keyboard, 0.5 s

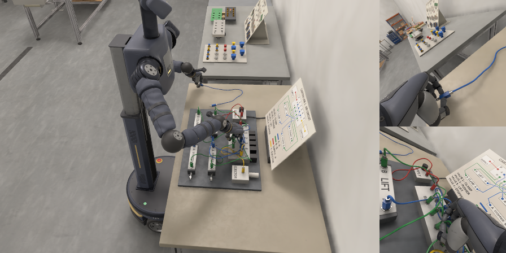R 183 1179 1232, 5 100 5, 82 -7 57, 0, tips 17 37 105, 19 56 107, 6 46 63, -10 43 56, -22 42 51. L 18 1219 1793, 17 98 -6, -31 -1 -95, 2, tips 18 -34 106, 18 -57 108, 6 -44 64, -10 -41 57, -22 -41 52. Base. Camera 1250, -3 66 75, 100 4 0

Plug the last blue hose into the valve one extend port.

R> r2 L> r6 x2 thumb 1 0 0 middle 0 -1 -2 ring 0 0 -1
